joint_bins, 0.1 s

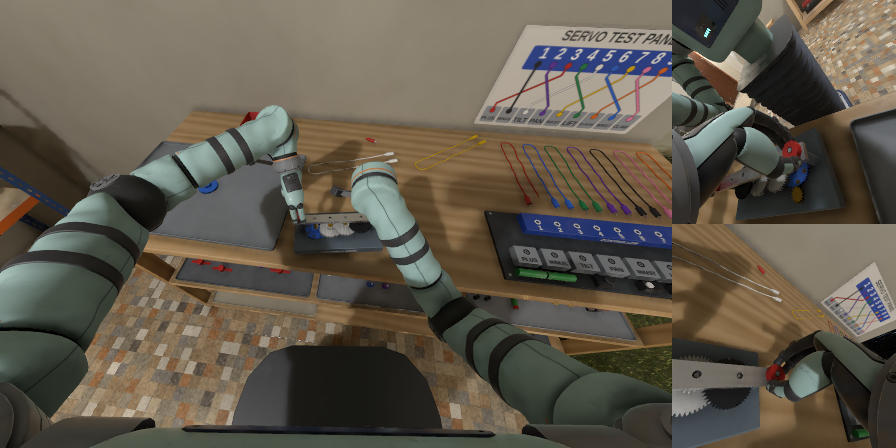R joints 38 3 -24 109 52 -162 128, 486 -102 101, 0 0 -100, 83 -56 0, 18, tips 13 24 104, 20 55 105, 5 54 105. L joints 75 35 -60 70 154 -127 -61, 475 105 100, 0 0 -100, 92 40 0, 19, tips 13 -23 104, 20 -54 105, 5 -54 105. Torso joints 239. Base. Head 1 48. Camera 139 1 553, 57 1 -82, 1 -100 0

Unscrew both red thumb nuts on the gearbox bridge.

130 145 121 135 137 147 110 10 128 128 128 128 128 128 128 128 128 123 133 133 135 119 144 137 11 128 128 128 128 128 128 128 128 128 128 128 128 128 128 128
